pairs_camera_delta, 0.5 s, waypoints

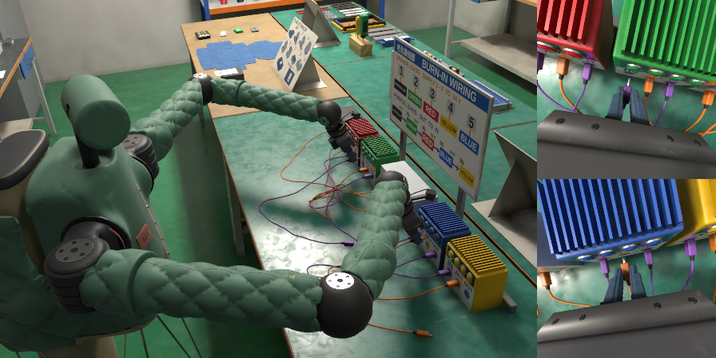R 420 166 1487, 47 69 54, 23 50 -84, 13. L 304 -78 1901, 47 70 54, 22 50 -84, 13. Camera 1024, -7 -85 -52

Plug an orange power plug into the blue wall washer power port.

R: position x=+4 y=+21 z=+13 grip=-13 | L: position x=+6 y=+20 z=+13 rotation rx=+0.1 ry=-0.3 rz=-0.1 grip=-13
